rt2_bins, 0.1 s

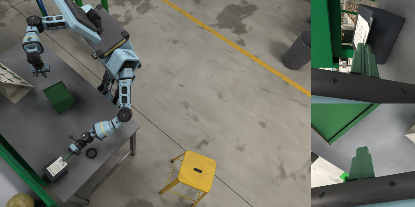R 473 -115 232, 0 -1 -100, 91 -41 0, 0. L 673 460 85, 96 12 -25, -25 -3 -97, 0. Base. Camera 527 1043 1647, -35 -31 -88, -78 62 9

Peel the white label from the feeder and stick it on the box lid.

0 128 128 128 128 128 128 255 131 129 134 128 128 128 255 128 128 128
